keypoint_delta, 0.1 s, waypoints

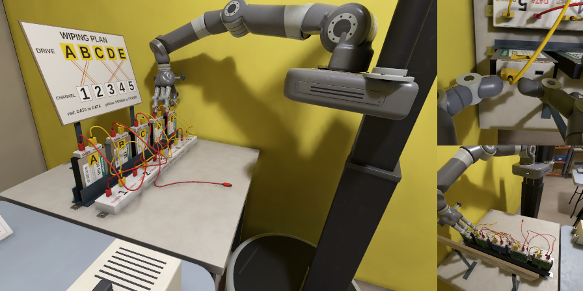R -227 265 1097, 16 99 -3, -29 2 -96, 16, tips 0 -20 158, 30 94 176, 0 19 160, -30 95 177. Base. Camera 454, 3 39 92, 100 -8 0

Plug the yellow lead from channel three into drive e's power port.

R499500498496501487505500514t500510495i500501500m500484492r500500500 B500500500
